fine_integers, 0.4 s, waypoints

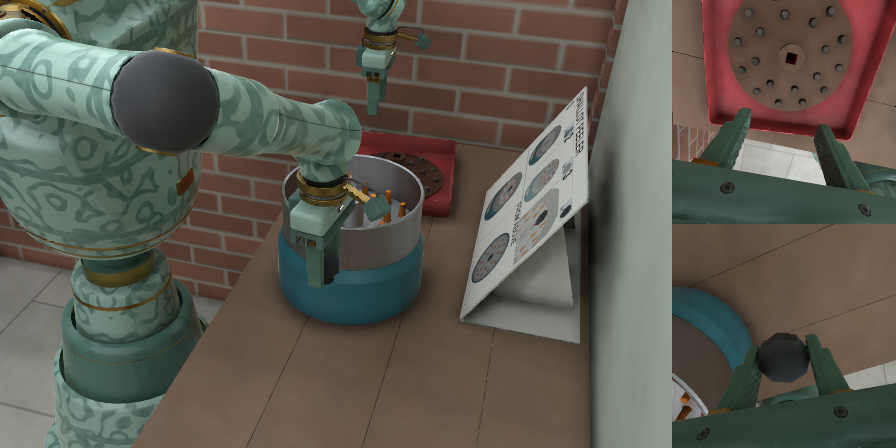R 421 -131 183, 1 0 -100, -14 -99 0, 42. L 367 449 175, -1 -1 -100, 1 -100 1, 63. Base. Camera 640 -906 803, -21 80 -56, 96 26 2
42123,-13143,18326,31309,-2272,135,4234,36714,44923,17493,31356,107,-88,6263,0,0,0

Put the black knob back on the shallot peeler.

41745,-6159,23179,31374,428,32,3173,36715,44948,17488,31355,106,-87,6263,4,2,0
